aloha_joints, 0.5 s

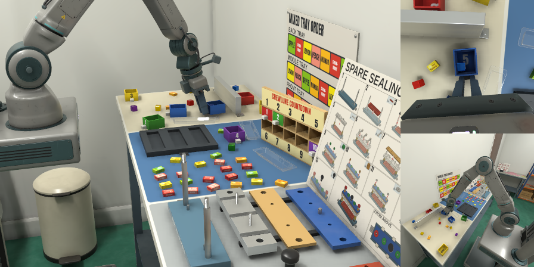R joints -6 36 9 114 -24 16 28, 566 113 21, 26 3 -96, 13 -99 0, 13. Torso joints 505. Base. Camera 205 -1472 558, 20 91 -36, 97 -22 -3
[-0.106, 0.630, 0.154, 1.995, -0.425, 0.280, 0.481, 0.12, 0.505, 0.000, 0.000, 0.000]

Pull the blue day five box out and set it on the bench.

[-0.113, 0.641, 0.145, 1.994, -0.428, 0.268, 0.485, 0.22, 0.505, 0.000, 0.000, 0.000]
